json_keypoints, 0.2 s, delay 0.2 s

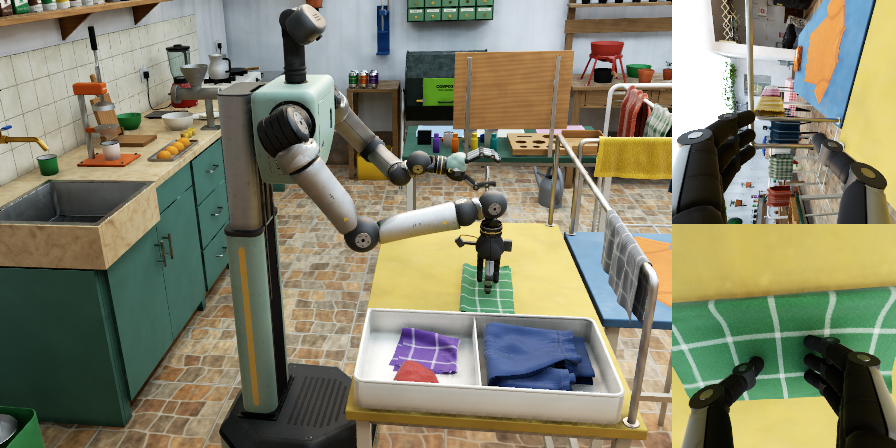R 612 -134 21, 0 0 -100, 3 100 0, 46, tips 0 -32 145, 23 31 147, 0 31 146, -23 30 147. L 625 194 246, 100 1 -9, -9 0 -100, 65, tips 0 42 145, 23 -41 147, 0 -41 147, -23 -41 147. Base. Camera 521 -1803 869, -18 91 -37, 98 18 -4
{"right": {"points": [612.2, -134.1, 140.9, 610.9, -167.0, 20.9, 612.6, -101.5, 20.9], "thumb": [0.0, -32.5, 145.3], "index": [23.0, 30.7, 146.5], "middle": [0.0, 30.8, 146.4], "ring": [-23.0, 30.4, 146.7]}, "left": {"points": [506.0, 192.7, 257.6, 621.5, 194.1, 204.1, 629.4, 194.0, 288.5], "thumb": [0.0, 41.9, 145.4], "index": [23.0, -40.8, 146.5], "middle": [0.0, -40.7, 146.8], "ring": [-23.0, -40.9, 146.7]}, "base": [0.0, 0.0, 0.000]}

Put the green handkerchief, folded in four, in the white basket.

{"right": {"points": [612.6, -133.7, 137.1, 611.1, -166.9, 17.3, 612.9, -101.6, 17.0], "thumb": [0.0, -32.6, 145.2], "index": [23.0, 30.8, 146.4], "middle": [0.0, 30.9, 146.3], "ring": [-23.0, 30.8, 146.6]}, "left": {"points": [506.1, 192.7, 257.5, 621.5, 194.1, 203.9, 629.5, 194.0, 288.6], "thumb": [0.0, 42.3, 145.4], "index": [23.0, -41.1, 146.6], "middle": [0.0, -40.6, 146.8], "ring": [-23.0, -41.5, 146.7]}, "base": [0.0, -0.1, 0.000]}
